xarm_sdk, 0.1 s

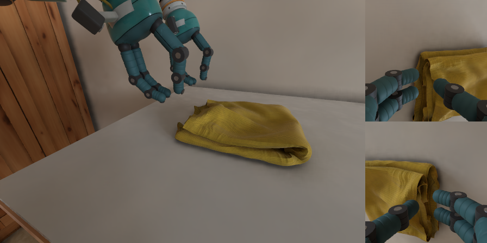R 404 163 889, 16 -41 -90, 1 91 -41, 16, tips 0 -17 146, 12 16 147, -12 16 147. L 546 162 889, -6 -41 -91, -1 -91 41, 16, tips 0 17 145, 12 -16 147, -12 -16 147. Base. Head 24 26. Camera 181 37 948, 82 37 -44, 41 -91 0
right.set_servo_cartesian([404.0, 162.7, 888.8, -155.3, 8.8, -176.6])
right.set_gripper_position(106)
right.move_thumb(0.0, -16.9, 145.7)
right.move_index(11.5, 15.8, 146.6)
right.move_middle(-11.5, 16.2, 146.8)
left.set_servo_cartesian([546.4, 162.0, 888.8, 155.7, 2.7, -1.9])
left.set_gripper_position(109)
left.move_thumb(0.0, 17.1, 145.5)
left.move_index(11.5, -16.2, 146.7)
left.move_middle(-11.5, -16.1, 146.7)
base.move(0.0, 0.0, 0.0)
head.move(24.0, 25.8)

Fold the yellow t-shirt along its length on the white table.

right.set_servo_cartesian([404.3, 157.3, 888.8, -155.3, 8.8, -176.6])
right.set_gripper_position(59)
right.move_thumb(0.0, -10.9, 145.7)
right.move_index(11.5, 10.8, 146.6)
right.move_middle(-11.5, 10.2, 146.8)
left.set_servo_cartesian([544.5, 158.9, 888.8, 155.7, 2.7, -1.9])
left.set_gripper_position(67)
left.move_thumb(0.0, 12.1, 145.5)
left.move_index(11.5, -11.2, 146.7)
left.move_middle(-11.5, -11.1, 146.7)
base.move(0.0, -0.2, 0.0)
